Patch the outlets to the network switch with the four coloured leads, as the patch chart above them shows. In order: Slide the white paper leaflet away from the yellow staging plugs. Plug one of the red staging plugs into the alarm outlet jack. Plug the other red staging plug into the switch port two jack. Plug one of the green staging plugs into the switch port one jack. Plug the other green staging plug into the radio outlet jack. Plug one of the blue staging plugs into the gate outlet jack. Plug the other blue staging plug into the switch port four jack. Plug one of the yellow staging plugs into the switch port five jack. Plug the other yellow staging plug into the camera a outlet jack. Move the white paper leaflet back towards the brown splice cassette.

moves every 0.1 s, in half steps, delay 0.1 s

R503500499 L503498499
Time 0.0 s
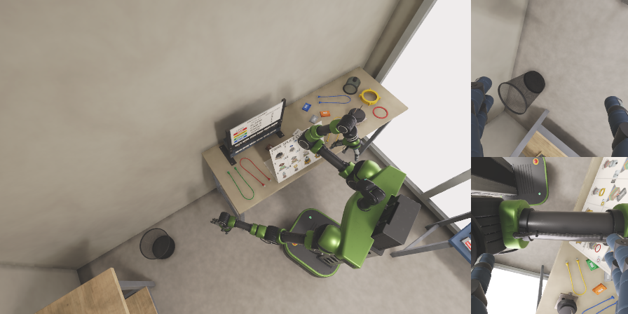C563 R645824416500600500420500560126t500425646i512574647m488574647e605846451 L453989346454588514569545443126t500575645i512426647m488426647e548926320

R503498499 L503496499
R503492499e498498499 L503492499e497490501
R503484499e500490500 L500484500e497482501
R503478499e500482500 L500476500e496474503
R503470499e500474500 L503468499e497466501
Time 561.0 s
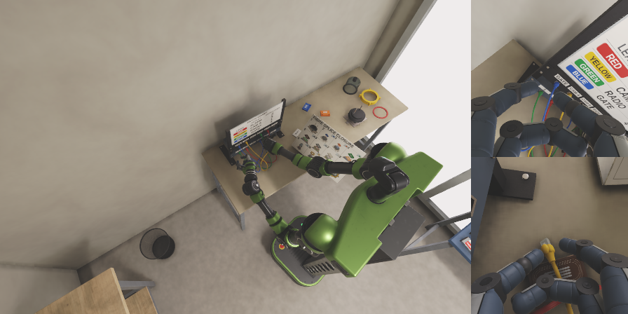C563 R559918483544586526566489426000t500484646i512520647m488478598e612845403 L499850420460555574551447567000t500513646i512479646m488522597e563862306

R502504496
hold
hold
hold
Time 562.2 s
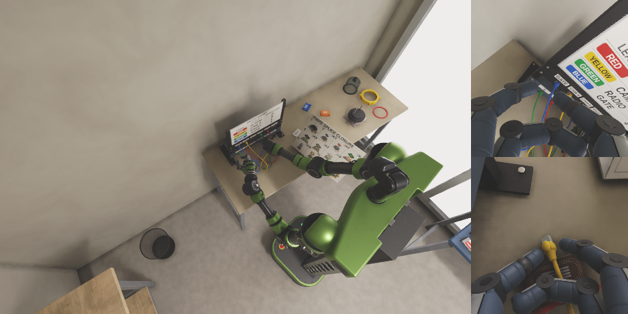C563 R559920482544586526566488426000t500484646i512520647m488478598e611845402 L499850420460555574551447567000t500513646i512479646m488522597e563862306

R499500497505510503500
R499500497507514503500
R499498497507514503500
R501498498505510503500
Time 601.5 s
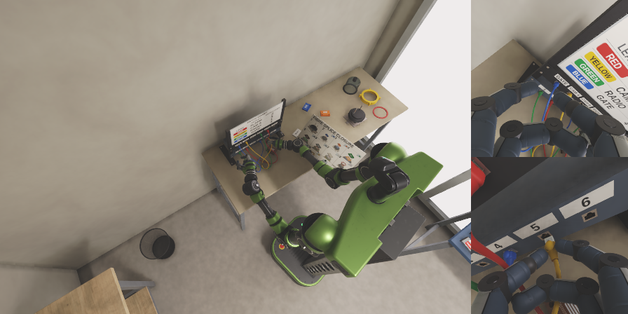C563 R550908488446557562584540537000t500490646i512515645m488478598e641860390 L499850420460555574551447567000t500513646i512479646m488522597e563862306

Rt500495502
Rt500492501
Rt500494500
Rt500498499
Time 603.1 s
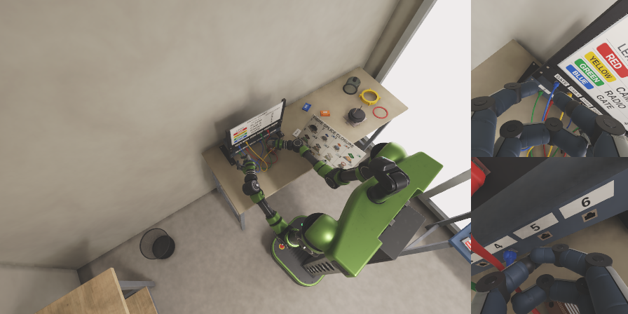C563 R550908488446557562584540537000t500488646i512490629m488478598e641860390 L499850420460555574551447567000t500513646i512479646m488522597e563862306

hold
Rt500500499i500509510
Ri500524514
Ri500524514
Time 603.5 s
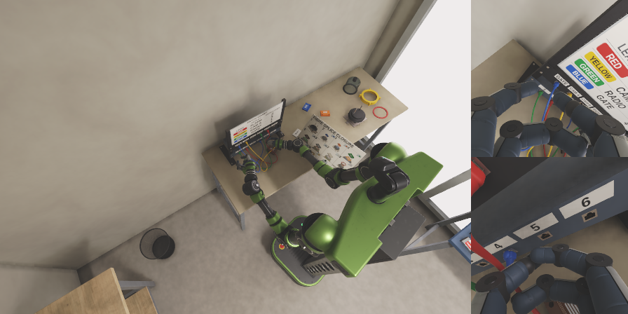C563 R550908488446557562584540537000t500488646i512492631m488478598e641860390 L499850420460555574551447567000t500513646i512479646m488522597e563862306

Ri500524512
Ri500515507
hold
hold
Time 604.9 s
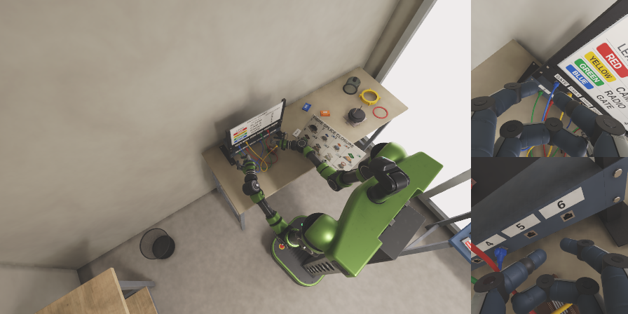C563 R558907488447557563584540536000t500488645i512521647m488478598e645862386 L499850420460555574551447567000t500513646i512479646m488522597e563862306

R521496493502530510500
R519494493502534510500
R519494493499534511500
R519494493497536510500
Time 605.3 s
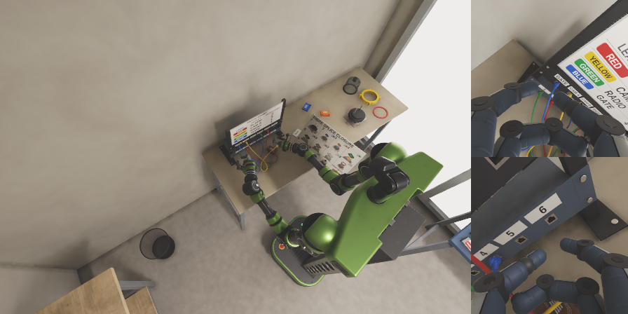C563 R562906487453554570586544524000t500488645i512521647m488478598e647863380 L499850420460555574551447567000t500513646i512479646m488522597e563862306

R518494495497536507500
R518494495495536506500
R519496493493536505500
R516494494493534505500
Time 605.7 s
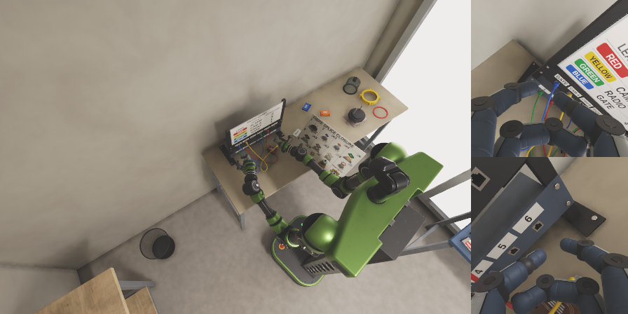C563 R566905487468553579587549502000t500488645i512521647m488478598e649863376 L499850420460555574551447567000t500513646i512479646m488522597e563862306

R511494496494528504500
R504498497495520502500
R498504495492514498500
R496508494492512498500
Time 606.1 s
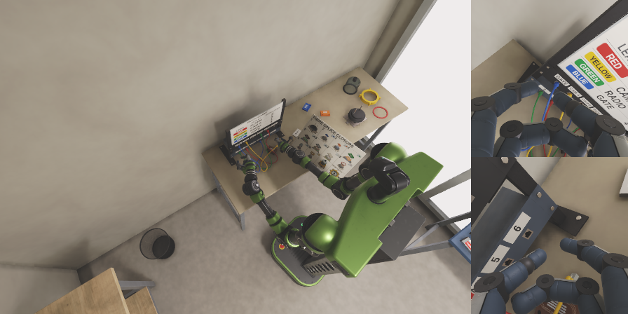C563 R568905486481556581584551484000t500488645i512521647m488478598e649863375 L499850420460555574551447567000t500513646i512479646m488522597e563862306

R498504495492512498500
R495502497488518497500
R490504497484524497500
R484508497480528495500
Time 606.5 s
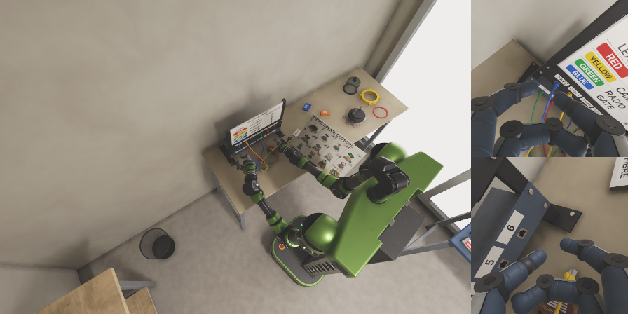C563 R567906486489560579583549474000t500488645i512521647m488478598e647863376 L499850420460555574551447567000t500513646i512479646m488522597e563862306

R482510496478528494500
R483510494478528491500
R485508495476526490500
R487508496474524490500
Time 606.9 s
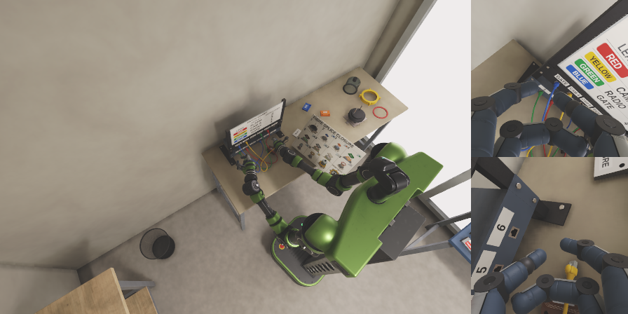C563 R565908485504570571579542454000t500488645i512521647m488478598e640862381 L499850420460555574551447567000t500513646i512479646m488522597e563862306

R486508498474524490500
R486508498473522487500
R487508498473520487500
R489506499472520484500
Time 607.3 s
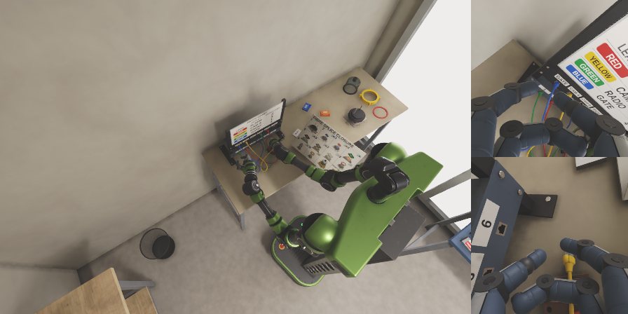C563 R562911485519579558573528437000t500488645i512521647m488478598e631859387 L499850420460555574551447567000t500513646i512479646m488522597e563862306

R489506499472518484500
R489504499473516482500
R490504497475514483500
R493502497480510486500
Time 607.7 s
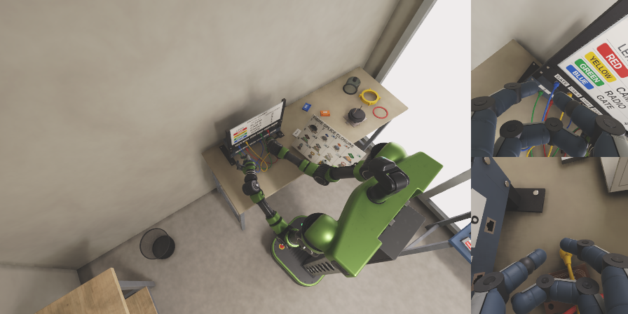C563 R560912484533585541567509426000t500488645i512521647m488478598e621853395 L499850420460555574551447567000t500513646i512479646m488522597e563862306

R496500498485508490500
hold
R500498500495502497500
hold
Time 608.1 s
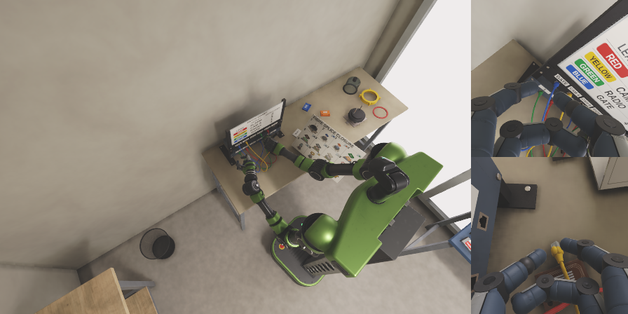C563 R560913484541586530563497422000t500488645i512521647m488478598e615848400 L499850420460555574551447567000t500513646i512479646m488522597e563862306

hold
hold
Ri500504500
hold
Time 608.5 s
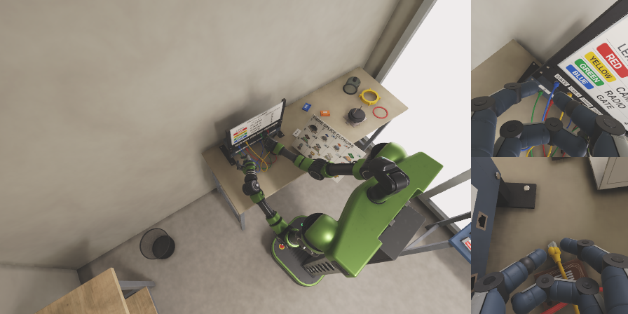C563 R560913484541586529563496423000t500488645i512521647m488478598e614848400 L499850420460555574551447567000t500513646i512479646m488522597e563862306

hold
hold
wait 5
R500502500499500497500
R498508499498500495500
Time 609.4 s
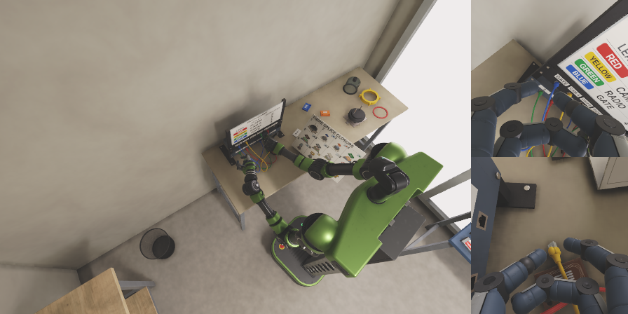C563 R560913484541586529563496423000t500488645i512525647m488478598e614848400 L499850420460555574551447567000t500513646i512479646m488522597e563862306

R494516499497500492500
R495522497498500490500
R495522496497500492500
R497520492498500495500
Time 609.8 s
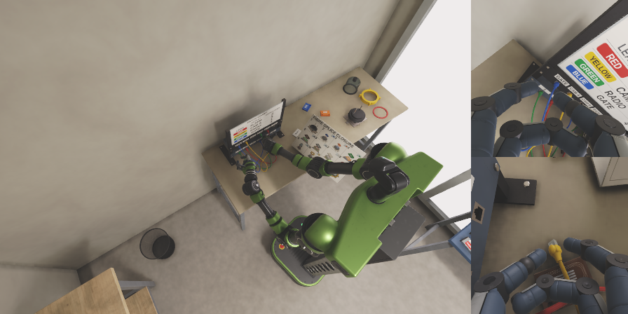C563 R558916483545585529563493423000t500488645i512525647m488478598e611845402 L499850420460555574551447567000t500513646i512479646m488522597e563862306

R500516491
R503512490
R504510491
R503506493
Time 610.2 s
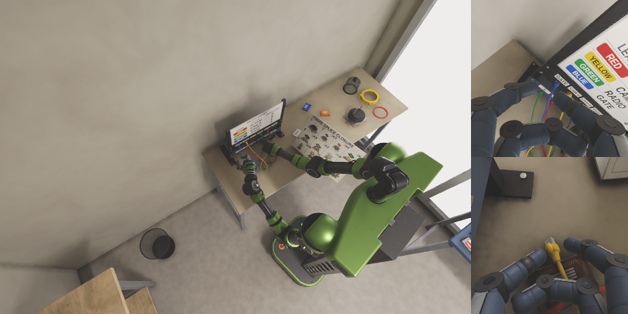C563 R558919482546584528563491423000t500488645i512525647m488478598e609844403 L499850420460555574551447567000t500513646i512479646m488522597e563862306

hold
R502500496
hold
hold
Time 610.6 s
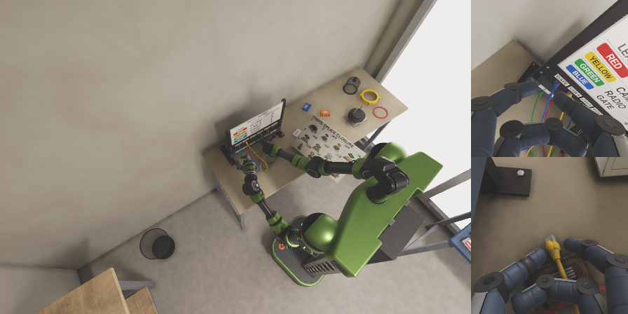C563 R558920482546584528563491423000t500488645i512525647m488478598e609844402 L499850420460555574551447567000t500513646i512479646m488522597e563862306

hold
R500500496502504496500
R501502494501508494500
R500502496
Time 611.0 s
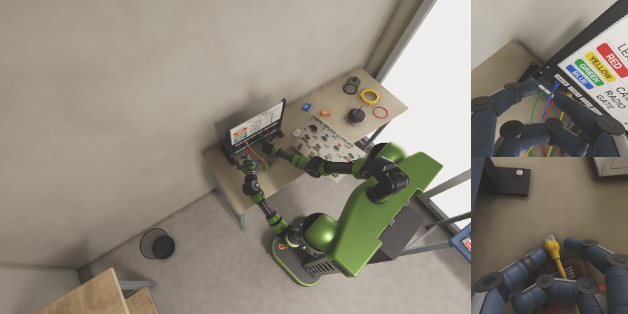C563 R558920481547584527562491422000t500488645i512525647m488478598e609844402 L499849420460555574551447567000t500513646i512479646m488522597e563862306

R500500496502504496500
hold
R502500496501500498500
hold
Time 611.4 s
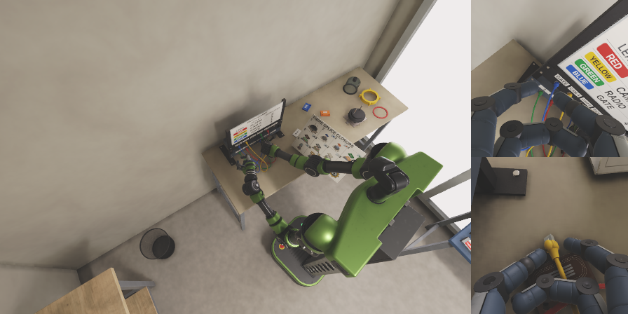C563 R558920481549583527560491420000t500488645i512525647m488478598e607842403 L499850420460555574551447567000t500513646i512479646m488522597e563862306

R503498499
Ri500492500
Ri500475492
Ri500473489
Ri500474487
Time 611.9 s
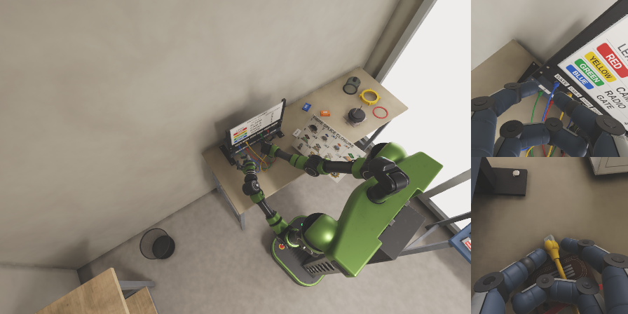C563 R558920481549583527560490420000t500488645i512517646m488478598e607842403 L499850420460555574551447567000t500513646i512479646m488522597e563862306

Ri500475486
Rt500506499i500476485
Rt500512497i500477484
Rt500518495i500477484
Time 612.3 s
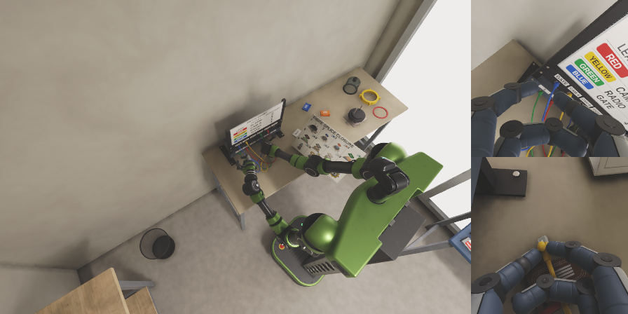C563 R558920481549583527560490420000t500481647i512504641m488478598e607842403 L499849420460555574551446567000t500513646i512479646m488522597e563862306

Rt500523492i500477484
Rt500528488
hold
hold
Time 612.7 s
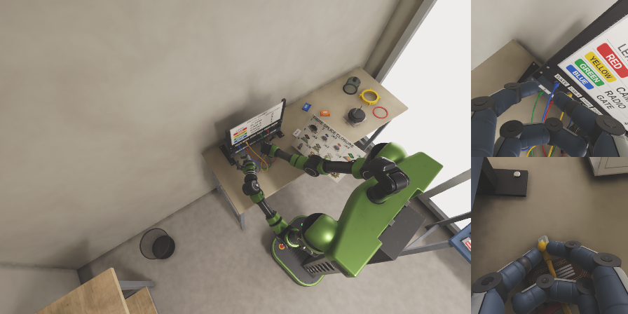C563 R558920481549583527560490420000t500483647i512506641m488478598e606842403 L499850420461555574551447567000t500513646i512479646m488522597e563862306

hold
Rt500509497
Rt500516494
hold
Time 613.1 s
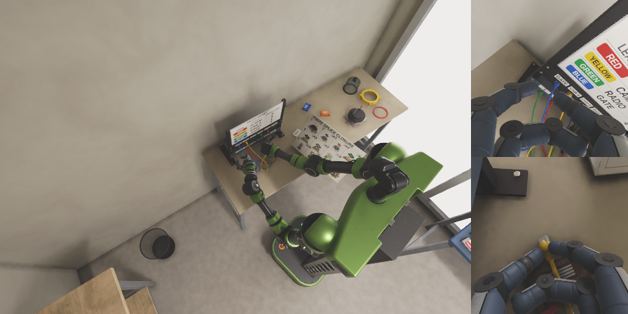C563 R558920481549583527560490420000t500485647i512507642m488478598e606842403 L499850420460555574551447567000t500513646i512479646m488522597e563862306

Rt500518493
hold
hold
Ri500475484
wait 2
R503498499
R504494500
R504488500
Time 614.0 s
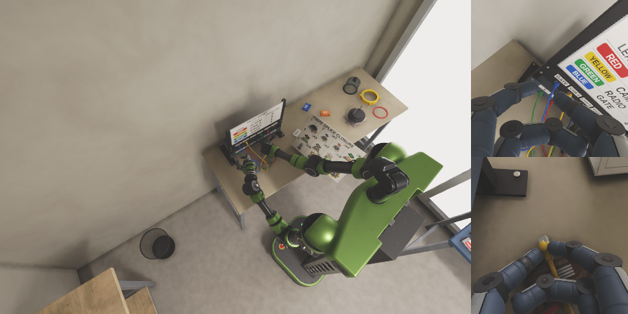C563 R558920481549583527560490420000t500484647i512506642m488478598e606842403 L499850420460555574551447567000t500513646i512479646m488522597e563862306

R504482500
R504480500
R504484502
hold
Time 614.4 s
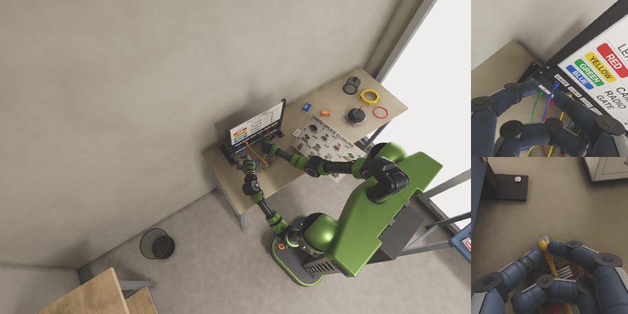C563 R559918481550583527560490420000t500484647i512506642m488478598e608843403 L499850420460555574551447567000t500513646i512479646m488522597e563862306

R502492501
hold
R501496498
hold
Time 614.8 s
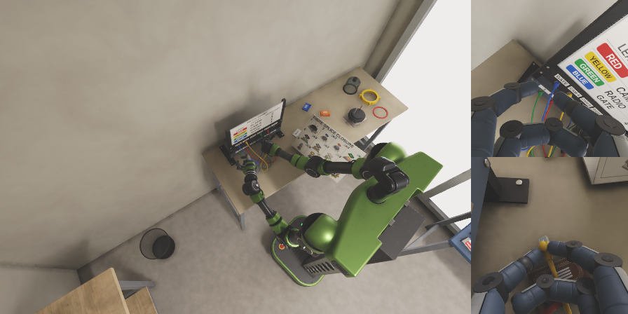C563 R559917482550583527560490420000t500484647i512506642m488478598e608843403 L499850420460555574551447567000t500513646i512479646m488522597e563862306

hold
R503494499
R504488500
R508482502502500501500
R510476503503498504500
R512478503507496508500
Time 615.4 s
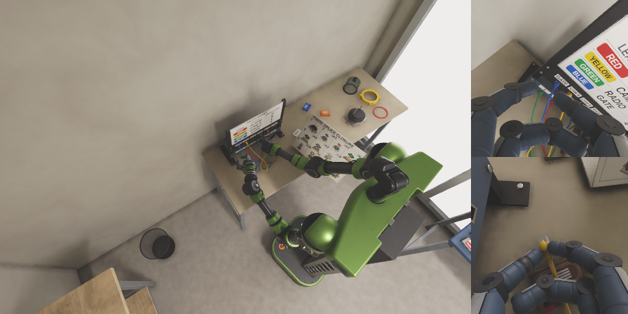C563 R559915482549583528560491421000t500484647i512506642m488478598e609844402 L499850420461555574551447567000t500513646i512479646m488522597e563862306

R513480502514494511500
R513486500521490517500
R512490499524488518500
R512494499526484519500
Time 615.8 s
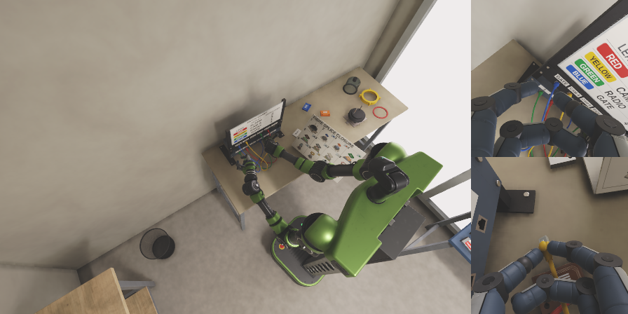C563 R561912483541583537564503423000t500484647i512506642m488478598e616850397 L499850420461555574551447567000t500513646i512479646m488522597e563862306

R512496499528482520500
R513496500529480518500
R513496500527478518500
R515494501526476515500
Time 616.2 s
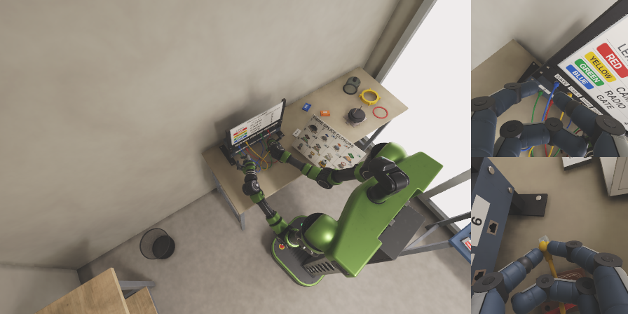C563 R562911483526579555570523433000t500484647i512506642m488478598e627857389 L499850420461555574551447567000t500513646i512479646m488522597e563862306

R515496501524474514500
R515494501525474512500
R515494501523472511500
R515494501522470510500
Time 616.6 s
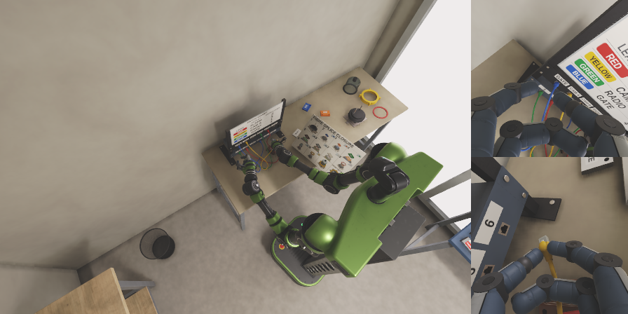C563 R564910484510572569577538449000t500484647i512506642m488478598e637861383 L499850420461555574551447567000t500513646i512479646m488522597e563862306

R514494502520468510500
R513494502518466509500
R508492502517466506500
R504490502513472504500
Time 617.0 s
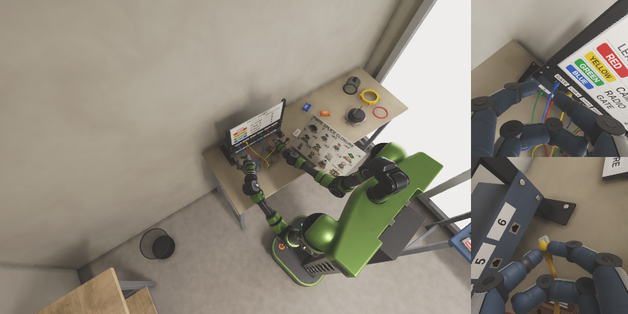C563 R566909485494564577582547467000t500484647i512506642m488478598e645863378 L499850420461555574551447567000t500513646i512479646m488522597e563862306

R497494501508476502500
R496498498504480500500
R496500498503480499500
R495496497503474499500
